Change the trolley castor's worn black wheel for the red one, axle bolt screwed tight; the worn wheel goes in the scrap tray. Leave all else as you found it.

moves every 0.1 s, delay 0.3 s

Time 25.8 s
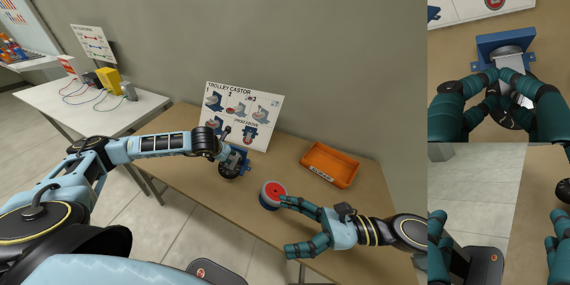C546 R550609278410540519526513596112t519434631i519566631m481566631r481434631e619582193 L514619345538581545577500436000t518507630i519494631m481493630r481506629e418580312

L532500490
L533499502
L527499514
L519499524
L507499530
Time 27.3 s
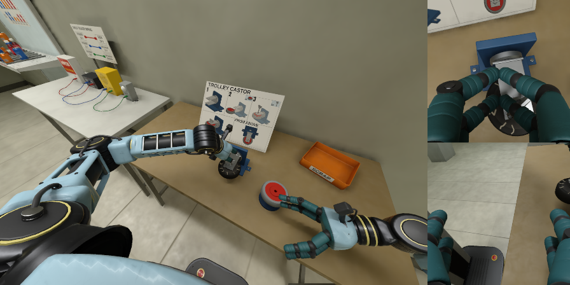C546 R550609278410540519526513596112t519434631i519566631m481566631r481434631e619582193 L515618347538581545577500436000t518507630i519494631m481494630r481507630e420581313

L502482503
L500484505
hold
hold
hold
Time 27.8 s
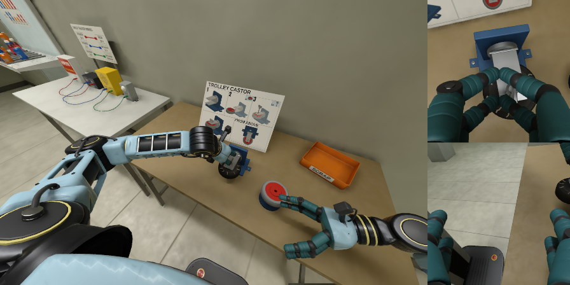C546 R551609278410540519526513596112t519434631i519566631m481566631r481434631e619582194 L514615343537581545577500436000t518507630i519494631m481494630r481507630e418580312

Lr500496499
L500499499
L501500499498500502500t500500499i500502499m500500499r500498500
L502500498494500505500t500506501i500494500m500492501r500506501
L503501498489499509500t500513501i500486501m500484502r500515501
L505501497485500512500t500514501i500484501m500483502r500517501
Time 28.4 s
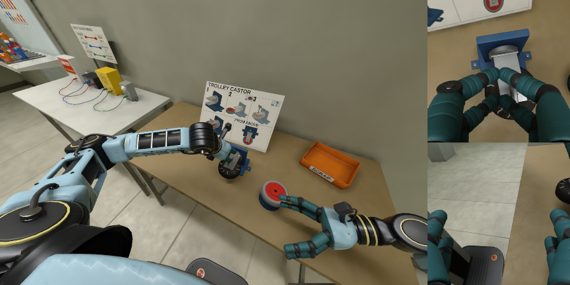C546 R551609278410540519526513596112t519434631i519566631m481566631r481434631e619582194 L514614344537581545577500436000t518507630i519494631m481494630r481507630e418579313

L506501496483500515500i500488500m500488500r500512500
L507501495482500516500t500504500i500494500m500495500
L507501495481500516500i500498500r500501500
L506502495481500515500m500501500
L506501495482500514500r500499500
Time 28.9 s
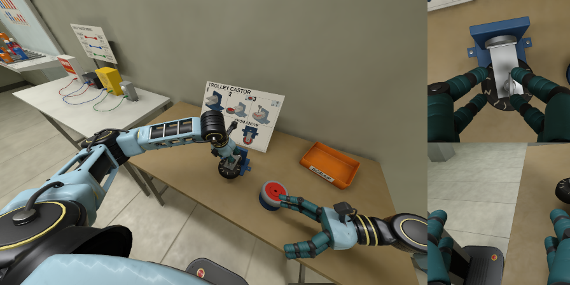C546 R551609278410540519526513596112t519434631i519566631m481566631r481434631e619582194 L516615343526591532577500436025t518521631i519480631m481478631r481522631e426578317

L506501496484500513500
L504501496488500511500t500499500m500501500r500499500
Li500501500
L500500498497500503500m500501500r500499500
L499499499m500501500r500499500
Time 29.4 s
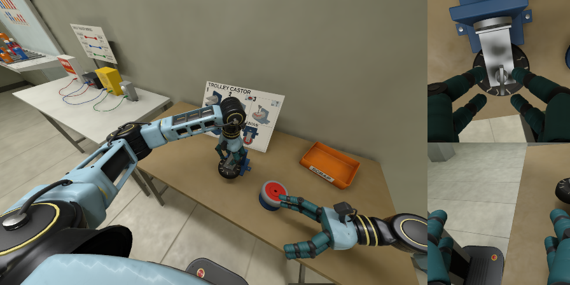C546 R550609278410540519526513596112t519434631i519566631m481566631r481434631e619582193 L518616341504600505577500436028t518522631i519478631m481477631r481523631e442576321

hold
hold
L499502499500501500500t500495500i500505500m500505500r500495500
L499506499500502500500
L499511499500503500500t500495500i500506500m500505500r500495500
L498514498500504499500t500494500i500506500m500505500r500495500
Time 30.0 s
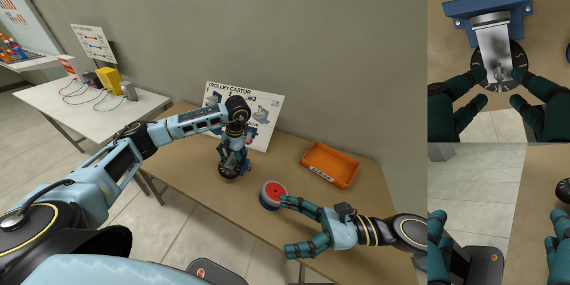C546 R550609278410540519526513596112t519434631i519566631m481566631r481434631e619582193 L519616340500600500577500436026t518521631i519479631m481479631r481521631e446576322

L498513498500504499500t500495500i500505500m500505500r500495500
L498511498t500494500i500506500m500505500r500495500
L499507499500502500500t500494500i500506500m500505500r500495500
L499503499t500494500i500506500m500505500r500495500
Lt500499500i500501500m500505500r500495500
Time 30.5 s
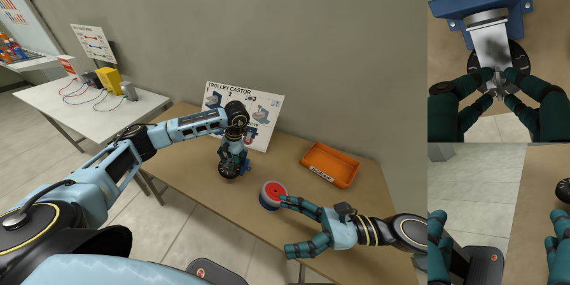C546 R550609278410540519526513596112t519434631i519566631m481566631r481434631e619582193 L518620340500600500574500433009t518512631i519487631m481486631r481514631e445577321

Lm500505500r500495500
Lt500492496i500513494m500510495r500490495
Lt500479488i500531481m500527483r500473483
Lt500470480i500543466m500540467r500460467
Lt500468477i500544461m500542463r500458463
L499498499t500469478
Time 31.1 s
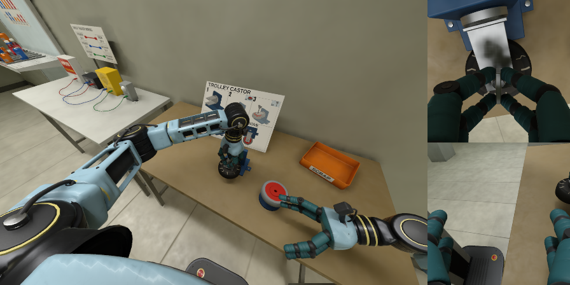C546 R550609278410540519526513596112t519434631i519566631m481566631r481434631e619582193 L518622340500600500573500432001t518508631i519491631m481491631r481509631e445578321

L499496499
L499495499t500470479
L499495499
hold
hold
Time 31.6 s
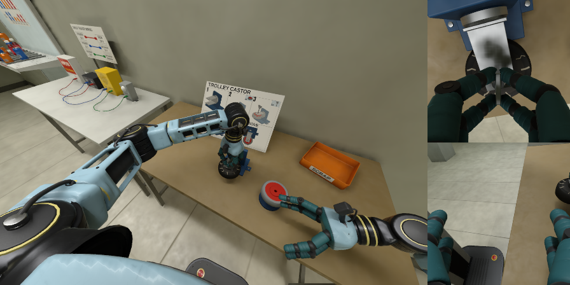C546 R550609278410540519526513596112t519434631i519566631m481566631r481434631e619582193 L518621340500600500573500432000t518507630i519492631m481492631r481507630e445578321

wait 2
L499496500
L499493500
L499487499
L499482499
L499475499e501485504
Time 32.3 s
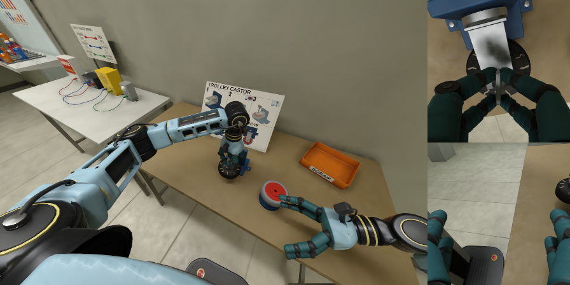C546 R550609278410540519526513596112t519434631i519566631m481566631r481434631e619582193 L518620340500600500573500432000t518507630i519492631m481492631r481507630e445577321

L497471500e499476506
L493469504e495472506
L486470509e491471505
L476472517
L466474524
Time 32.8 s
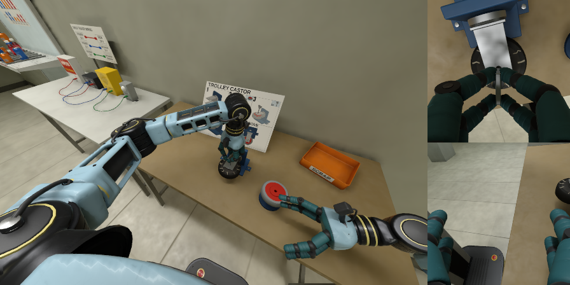C546 R550609278410540519526513596112t519434631i519566631m481566631r481434631e619582193 L518613340500600500573500432000t518507630i519492631m481492631r481507630e445573322

L457476531e472482498
L452477535e471479497
L453479534e474482496
L458482530e477486495
L467486523e484491496
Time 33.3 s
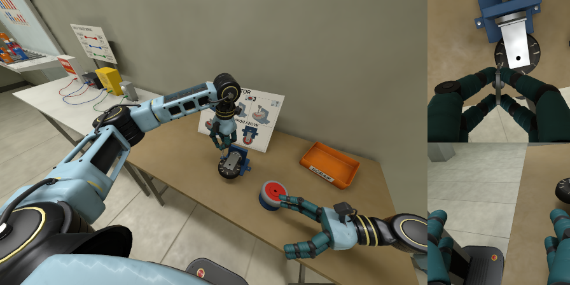C546 R550609278410540519526513596112t519434631i519566631m481566631r481434631e619582193 L510602346500600500573500432000t518507630i519492631m481492631r481507630e438563323

L477491516e492495498
L487494509
L493497504
hold
hold
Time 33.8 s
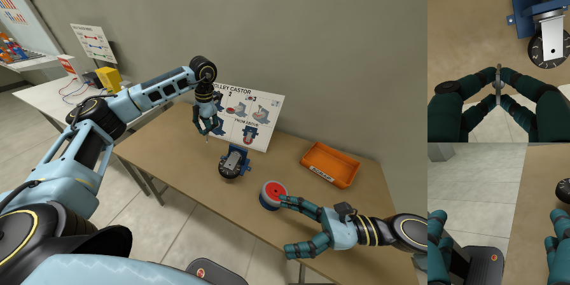C546 R551609278410540519526513596112t519434631i519566631m481566631r481434631e619582193 L493595359500600500573500432000t518507630i519492631m481492631r481507630e429557321

hold
hold
R500500500501500499500
R500503503503501497500
R501506509505502495500
R502509515508503492500 Lt500471480m500541462
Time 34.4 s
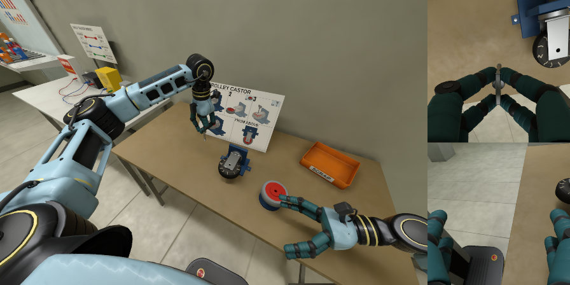C546 R550609278410540519526513596112t519434631i519566631m481566631r481434631e619582193 L491594361500600500573500432000t518507630i519492631m481492631r481507630e428557321

R504511522512505488500
R505512529517506485500e500505510
R506511535522507482500e500505512
R508508542526507479500e500506515
R508501549531507476500e500508518
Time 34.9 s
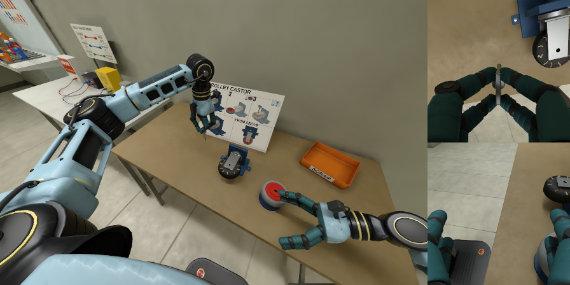C546 R551612283414545525529503596112t519434631i519566631m481566631r481434631e619584195 L491594361500600500573500432000t518507630i519492631m481492630r481507630e428557321

R507492554537506475500e500508521
R505480558543505474500e499508524
R499466558548503473500e499506527
R491451555553500472500e499505530
R480437548558496471500e499503533
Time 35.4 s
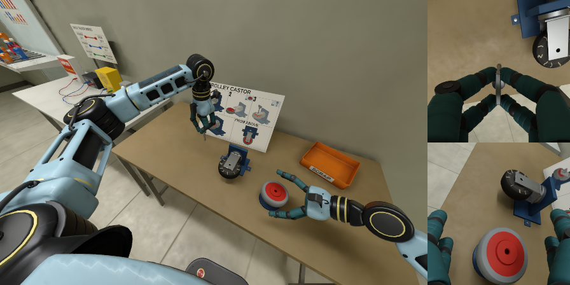C546 R555614304435553554530453583112t519434631i519566631m481566631r481434631e619587201 L491594360500600500573500432000t518507630i519492631m481492630r481507630e428557321

R467425537562492471500e499500536
R452418521565487470500e498497539
R436417501568481469500e498494540
R423423479569475467500e497490541
R413436458569470465500e497485542
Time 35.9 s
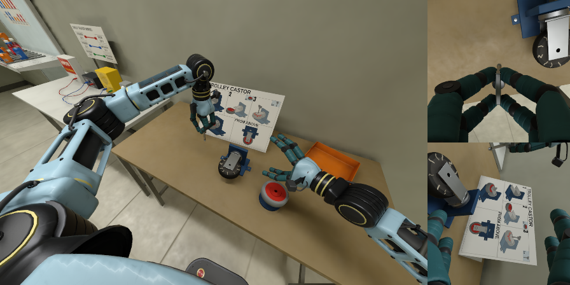C546 R549591326447521583498403523112t519434631i519566631m481566631r481434631e618589214 L491594360500600500573500432000t518507630i519492631m481492630r481507630e428557321

R409457439568465463500e496480543
R411484424566461460500e496476542
R420514416564458456500e496471540
R436541416561457452500e495467538
R456563423559457449500e492464537
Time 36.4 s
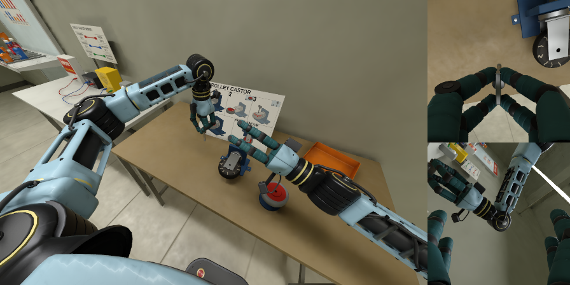C546 R516563314419481555466439429112t519434631i519566631m481566631r481434631e617585230 L491594360500600500573500432000t518507630i519492631m481492630r481507630e428557321

R478576438558459446500e491460535
R500580460558460444500e489458534
R519574485559462442500e486457533
R534562511558466441500
R544546532557471442500e481453528
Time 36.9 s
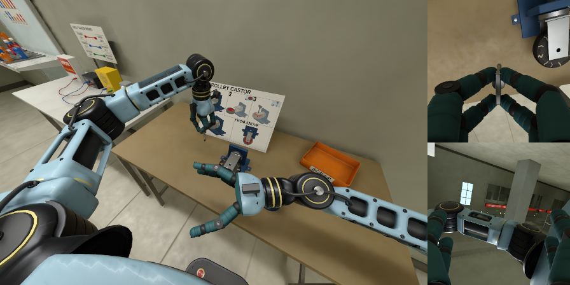C546 R494583281403524497510530405112t519434631i519566631m481566631r481434631e615573245 L491594360500600500573500432000t518507630i519492631m481492630r481507630e428557321

R549527548554476445500e479456524
R550509557550481449500e479458519
R547492559545486453500e479461516
R542480556540490458500e482465512 Lt500471481r500459462
R535472549535494464500e484470509
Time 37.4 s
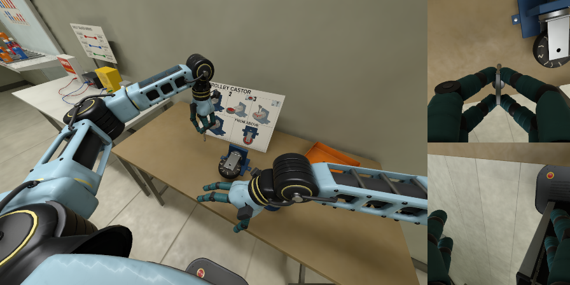C546 R509607289451587510579549463112t519434631i519566631m481566631r481434631e609555257 L491594360500600500573500432000t518507630i519492631m481492630r481507630e428557321

R528469540530496470500e485476507
R521470531525498477500
R515476522519499483500
R509484513512500489500
R505491506
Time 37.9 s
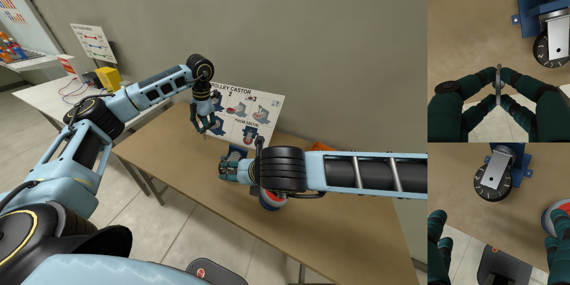C546 R526599312495585553599511492112t519434631i519566631m481566631r481434631e602542261 L491594360500600500573500432000t518507630i519492631m481492630r481507630e428557321

hold
hold
hold
R500499498
hold
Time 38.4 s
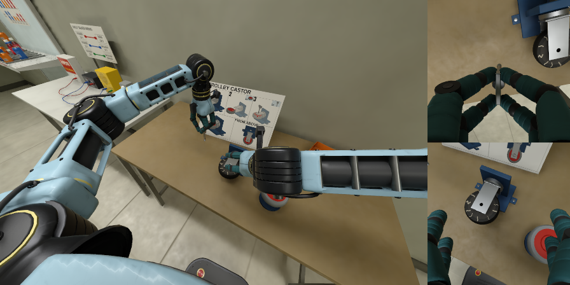C546 R529593317505577564600500493112t519434631i519566631m481566631r481434631e599537262 L491594360500600500573500432000t518507630i519492631m481492630r481507630e428557321

hold
hold
R500499497
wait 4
R498503500500501500500
R494509501500502500500
R487518504500505500500
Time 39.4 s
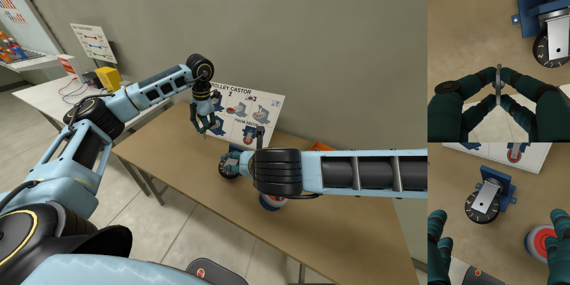C546 R529593317505577564600500493112t519434631i519566631m481566631r481434631e599537262 L491594360500600500573500432000t518507630i519492631m481492630r481507630e428557321

R481527507501508500500
R475536510501510500500
R471541512501512500500 Lt500472482m500542461
R473544513501511501500
R477544515501510501500
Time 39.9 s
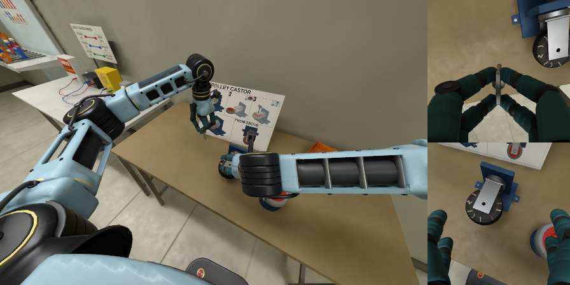C546 R525599319509577563599500486112t519434631i519566631m481566631r481434631e594539267 L491594360500600500573500432000t518507630i519492631m481492630r481507630e428557321

R486539516501507501500
R493534516
R499525514500502500500
R502517510
R502509505
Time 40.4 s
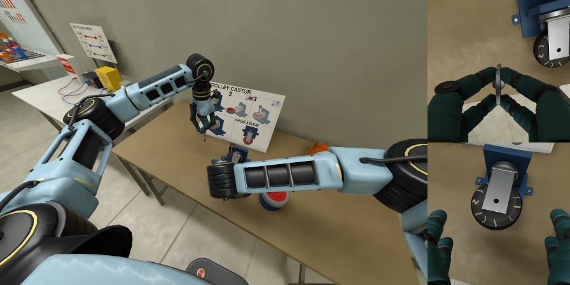C546 R516615324518577562596500473112t519434631i519566631m481566631r481434631e578550276 L492594360500600500573500432000t518507630i519492631m481492630r481507630e429557321

hold
hold
hold
R502504503
R503508508
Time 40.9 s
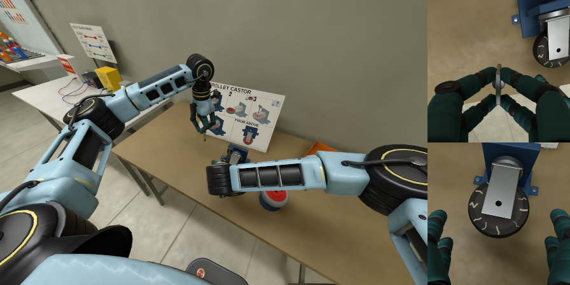C546 R516623329519577561596500471112t519434631i519566631m481566631r481434631e575554277 L492594360500600500573500432000t518507630i519492631m481492630r481507630e429557321

R504514514
R506518518
R507520518
R506520517
R505517513
R504513510
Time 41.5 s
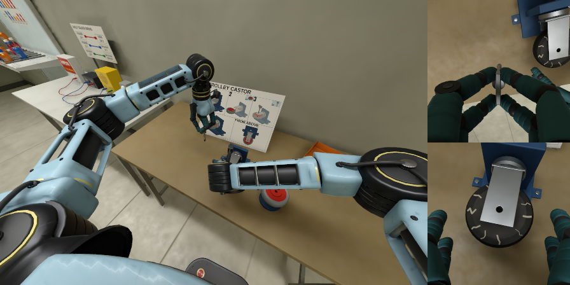C546 R517627333519577561596500471112t519434631i519566631m481566631r481434631e574556277 L492594360500600500573500432000t518507630i519492631m481492630r481507630e429557321

R503508505
hold
hold
hold
hold
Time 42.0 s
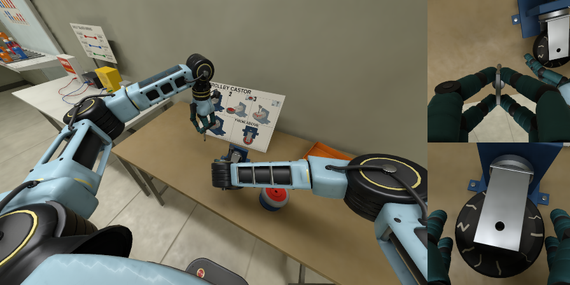C546 R519634339519577561596499471112t519434631i519566631m481566631r481434631e573560277 L492594360500600500573500432000t518507630i519492631m481492630r481507630e428557321

Rt500512500i500488500m500488500r500512500
R500499499
Rt500511500i500489500m500489500r500511500
Rt500502501i500496501m500496501r500504501
Rt500514502i500477502m500477502r500523502
Rt500528500i500457497m500457497r500542497
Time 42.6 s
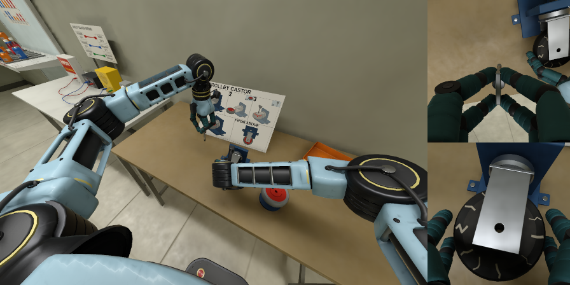C546 R519634339519577561596500471104t519440632i519561632m481561632r481439632e573561277 L492594360500600500573500432000t518507630i519492631m481492630r481507630e428557321

Rt500539495i500442488m500443488r500557488
Ri500442487m500443487r500556487
R500499497t499536496i500444488m500445488r500553488
R499499495t499532497i500449491m500450491r500548491
R496499490t499528499i500454494m500455494r500543494
R493499484t499525500i500458496m500459496r500539496
